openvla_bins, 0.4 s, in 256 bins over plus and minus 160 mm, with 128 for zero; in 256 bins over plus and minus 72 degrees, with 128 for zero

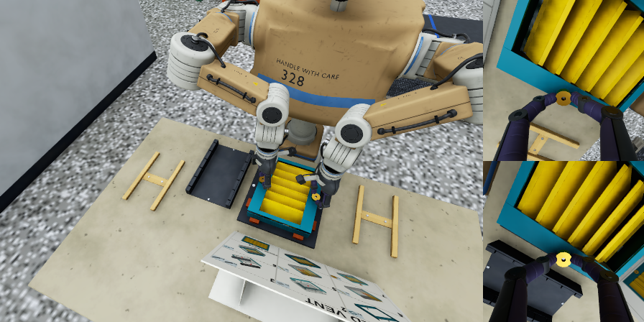R 70 58 770, 0 57 82, 18 81 -56, 17, tips 0 -17 145, 0 17 145. L 230 110 733, 0 57 82, -19 -81 56, 18, tips 0 18 145, 0 -17 146. Base. Camera 740, -1 -57 -82

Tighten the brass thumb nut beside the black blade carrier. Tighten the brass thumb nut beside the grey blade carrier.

128 128 128 128 128 128 55 128 108 135 128 155 139 128 128 128 128 129 128 55 128 147 135 128 102 139 128 128 128
